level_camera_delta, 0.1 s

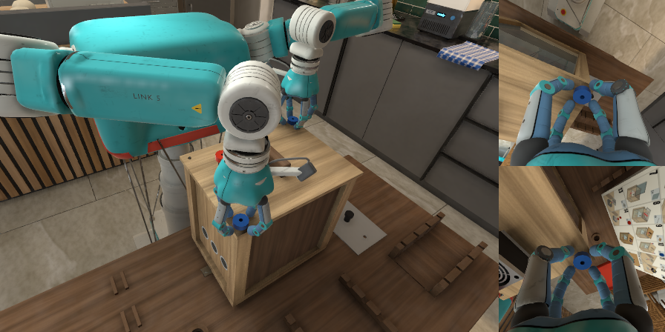R 11 365 282, -1 100 -1, -66 -1 -75, 35, tips 0 -24 123, 24 0 123, 0 24 123, -24 0 123. L 135 366 598, 0 100 -1, -24 1 97, 35, tips 0 24 123, 24 0 123, 0 -25 123, -24 0 123. Base. Camera 650, 5 66 75, 100 -7 0

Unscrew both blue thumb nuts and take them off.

R500500501500556499501t500501500i500500500m500499500r500500500 L499500500500554499499t500500500i500500500m500500500r500500500 B500500500
